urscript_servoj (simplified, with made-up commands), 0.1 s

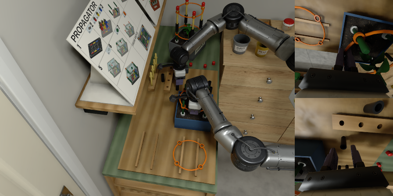R joints 108 53 -125 89 102 -70 31, 559 -385 89, 0 0 -100, 1 -100 0, 38. L joints 87 -4 -83 71 85 -97 59, 526 -124 152, -1 1 -100, -26 -96 0, 7. Torso joints 251. Base. Camera 726 545 1093, 1 -63 -77, -100 7 -7
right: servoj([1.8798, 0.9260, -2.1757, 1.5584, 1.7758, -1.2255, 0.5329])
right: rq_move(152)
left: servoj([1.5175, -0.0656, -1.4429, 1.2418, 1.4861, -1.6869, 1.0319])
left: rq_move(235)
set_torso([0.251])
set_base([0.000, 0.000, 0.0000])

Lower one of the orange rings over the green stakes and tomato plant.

left: servoj([1.5105, -0.0650, -1.4460, 1.2432, 1.4804, -1.6816, 1.0322])
left: rq_move(255)
set_base([0.000, 0.000, -0.0001])
